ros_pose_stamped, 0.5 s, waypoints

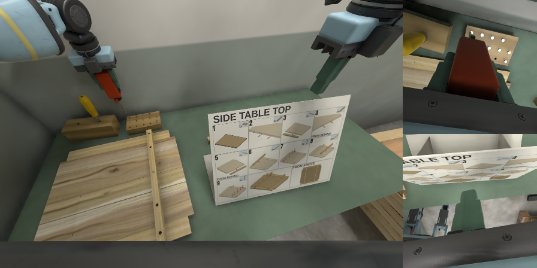R 463 -246 344, 1 0 -100, 34 -94 1, 0. L 669 331 222, 11 3 -99, 26 -96 0, 42. Base. Head 0 50. Camera 191 0 516, 64 0 -77, 0 -100 0
right_pose: {position: {x: 0.4630, y: -0.2462, z: 0.3442}, orientation: {x: 0.985, y: 0.175, z: 0.005, w: 0.002}}
right_gripper: {position: 0.0000}
left_pose: {position: {x: 0.6693, y: 0.3312, z: 0.2218}, orientation: {x: -0.990, y: -0.132, z: -0.057, w: 0.008}}
left_gripper: {position: 0.0418}
base: {forward: 0.0000, left: 0.0000, turn_left: 0.000}
head: {pan: -0.002, tilt: 0.874}

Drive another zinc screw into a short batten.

right_pose: {position: {x: 0.4632, y: -0.2464, z: 0.3437}, orientation: {x: 0.985, y: 0.170, z: 0.004, w: 0.001}}
right_gripper: {position: 0.0004}
left_pose: {position: {x: 0.6688, y: 0.3267, z: 0.2044}, orientation: {x: -0.990, y: -0.132, z: -0.054, w: 0.011}}
left_gripper: {position: 0.0318}
base: {forward: 0.0002, left: -0.0004, turn_left: 0.000}
head: {pan: 0.000, tilt: 0.873}
